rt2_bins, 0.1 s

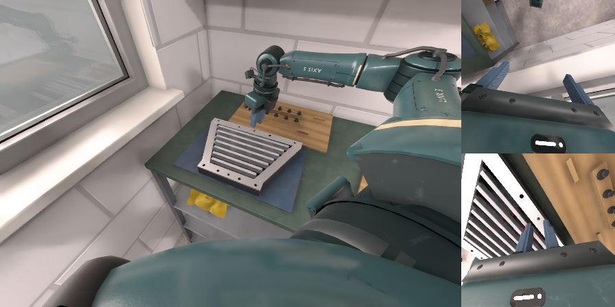R 461 -413 88, 10 1 -99, 12 -99 0, 22. L 398 213 312, 0 0 -100, 0 100 0, 110. Base. Head -35 47. Camera 94 -46 471, 56 -39 -73, -57 -82 0

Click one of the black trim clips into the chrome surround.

0 138 111 128 128 125 119 204 128 128 128 128 128 128 0 128 128 128 128 128
